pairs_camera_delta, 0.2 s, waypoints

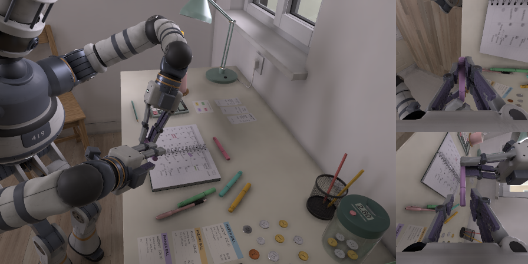R -111 62 668, 34 -10 93, 37 -90 -24, 36. L -135 15 752, -37 90 23, 85 23 47, 13. Camera 635, 4 -81 -59

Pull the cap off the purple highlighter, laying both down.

R: position x=+0 y=-1 z=+0 rotation rx=+0.0 ry=+0.3 rz=+0.3 grip=-36 | L: grip=-13
